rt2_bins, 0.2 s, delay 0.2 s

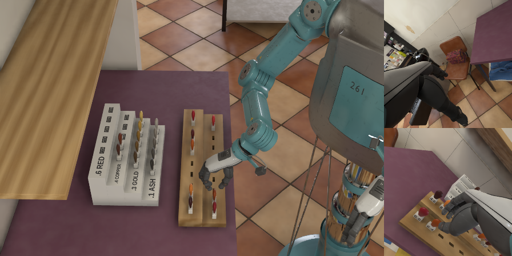R 419 -253 99, 5 -5 -100, 71 -71 7, 18, tips 15 30 124, 24 63 126, 7 63 125. L 373 169 270, 0 0 -100, -100 0 0, 96, tips 15 12 123, 21 -106 124, 4 -106 125. Base. Camera 1169 433 1247, -51 -54 -67, -72 69 0

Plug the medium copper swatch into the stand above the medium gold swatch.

0 128 128 117 128 128 128 230 128 132 128 127 122 127 128 125 128 128 128 128 128 128 128 0 128 128 128 128 128 128 128 128 128 128 128 128
